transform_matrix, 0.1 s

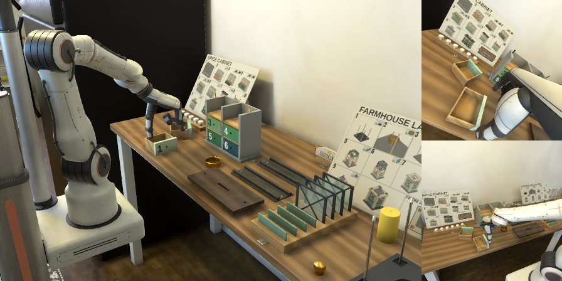R 437 225 94, 3 3 -100, 100 -6 3, 78, tips 21 -1 177, 21 134 178, 9 62 105, -14 57 94, -30 56 84. Base. Camera -218 -1162 694, 48 78 -39, 85 -53 -2
matrix: 0.055 0.998 0.035 0.437 0.998 -0.056 0.033 0.225 0.035 0.033 -0.999 0.094; gripper: 0.078; thumb: 0.021 -0.001 0.177; index: 0.021 0.134 0.178; middle: 0.009 0.062 0.105; ring: -0.014 0.057 0.094; little: -0.030 0.056 0.084
base: 0.000 0.000 0.000

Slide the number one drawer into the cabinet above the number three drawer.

matrix: -0.059 0.998 0.007 0.429 0.998 0.059 0.009 0.234 0.008 0.007 -1.000 0.094; index: 0.021 0.135 0.178; ring: -0.014 0.057 0.093; little: -0.030 0.056 0.085
